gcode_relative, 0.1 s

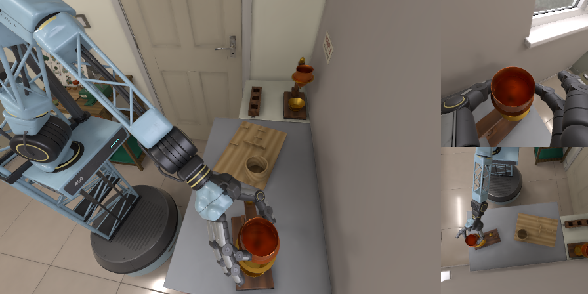R 862 -51 343, 78 -23 -59, -31 -95 -2, 74, tips 0 -53 176, 30 95 176, 0 45 178, -30 94 176. Base. Camera 881 -202 846, -30 57 -76, 92 37 -9

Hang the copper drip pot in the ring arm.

G91 G1 X-0.1 Y-1.4 Z-2.3 A0.0 B0.0 C0.0 S59.1
